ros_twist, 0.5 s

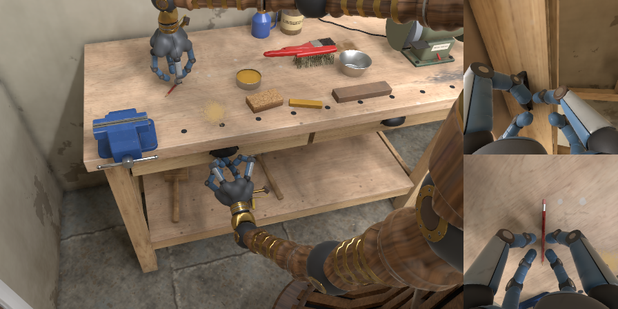R 890 -269 198, 4 -5 -100, -80 60 -7, 34, tips 0 -27 178, 26 0 179, 0 27 179, -26 0 179. L 634 -182 5, 70 -68 21, -33 -57 -75, 5, tips 0 -9 165, 34 0 132, 0 -34 133, -34 0 132. Camera 208 533 969, 32 -58 -75, -86 -51 2

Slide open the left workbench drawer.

right_twist: {linear: {x: 0.000, y: 0.000, z: 0.000}, angular: {x: 0.00, y: 0.00, z: 0.00}}
right_gripper: {position: 0.034}
right_thumb: {thumb_x: 0.000, thumb_y: 0.000, thumb_z: 0.000}
right_index: {index_x: 0.000, index_y: 0.000, index_z: 0.000}
right_middle: {middle_x: 0.000, middle_y: 0.000, middle_z: 0.000}
right_ring: {ring_x: 0.000, ring_y: 0.000, ring_z: 0.000}
left_twist: {linear: {x: 0.007, y: -0.008, z: -0.002}, angular: {x: 0.00, y: 0.00, z: 0.00}}
left_gripper: {position: 0.005}
left_thumb: {thumb_x: 0.000, thumb_y: -0.002, thumb_z: -0.004}
left_index: {index_x: 0.000, index_y: 0.000, index_z: 0.000}
left_middle: {middle_x: 0.000, middle_y: 0.000, middle_z: 0.000}
left_ring: {ring_x: 0.000, ring_y: 0.000, ring_z: 0.000}
